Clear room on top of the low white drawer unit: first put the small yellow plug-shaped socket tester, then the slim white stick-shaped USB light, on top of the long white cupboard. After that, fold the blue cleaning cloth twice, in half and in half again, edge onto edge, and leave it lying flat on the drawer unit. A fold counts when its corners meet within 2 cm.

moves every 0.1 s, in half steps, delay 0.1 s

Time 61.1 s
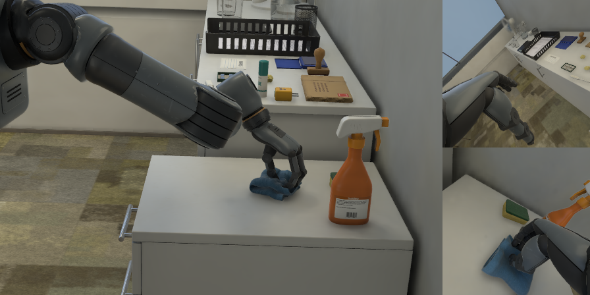C520 R539656628501600500593499464017t517533621i525566623m506567624r486565621e499597547 L422537695500600501484501401096t517513622i529394623m506393625r482393621e339519641

R499500499t500497501i500501500m500501500r500499500
R499486499t500493502i500504501m500504501r500504500
R500464494t499489501i501507501m500507500r499509500
R499440487t499488501i501507501m500507501r499510500e508472480
R496426476m500505500e508466472
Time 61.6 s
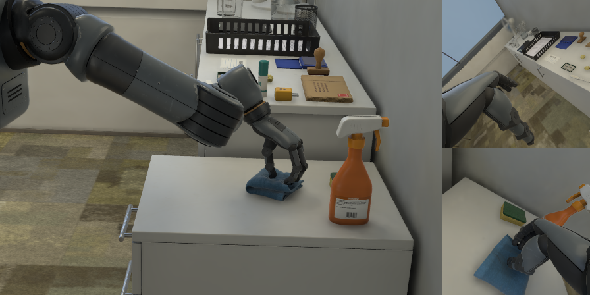C520 R539648627500600500593500464035t517522623i526573625m506573624r485572621e500593545 L423537695500600501484501401096t517513622i529394623m506393625r482393621e339519641

R491422463t500496500e503468458
R490426456i500501500e499474453
R491434455
R493448462
R494462472
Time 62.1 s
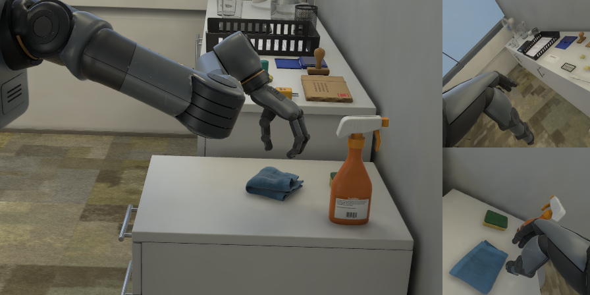C520 R537631617501600501593500464041t517518623i526575625m506576624r485575621e500588536 L423537695500600501484501401096t517513622i529394623m506393625r482393621e339519641

R496478484
hold
hold
hold
hold
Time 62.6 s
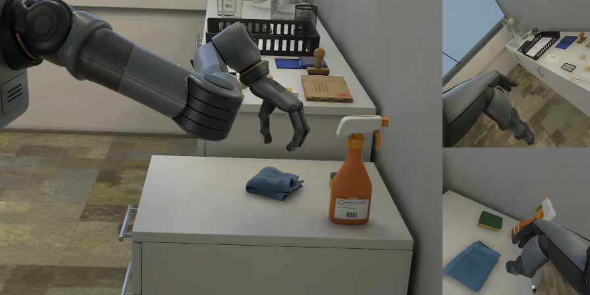C520 R536627614500600500593500464041t517518623i526575625m506576624r485575621e499587532 L423537695500600501484501401096t517513622i529394623m506393625r482393621e339519641

hold
hold
hold
hold
hold
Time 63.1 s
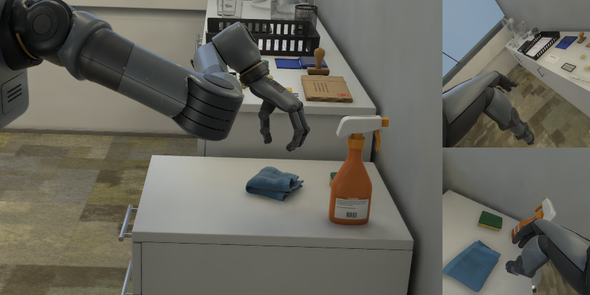C520 R536627614500600500593500464041t517518623i526575625m506576624r485575621e499587532 L423537695500600501484501401096t517513622i529394623m506393625r482393621e339519641

hold
hold
hold
hold
hold
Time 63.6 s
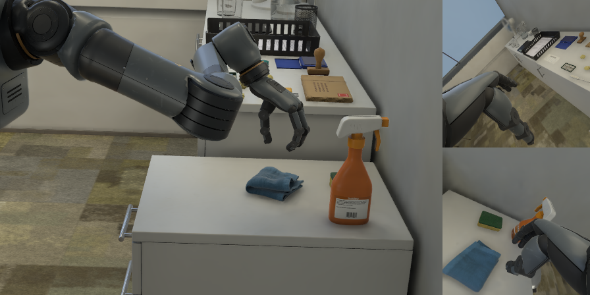C520 R536627614500600500593500464041t517518623i526575625m506576624r485575621e499587532 L423537695500600501484501401096t517513622i529394623m506393625r482393621e339519641

done
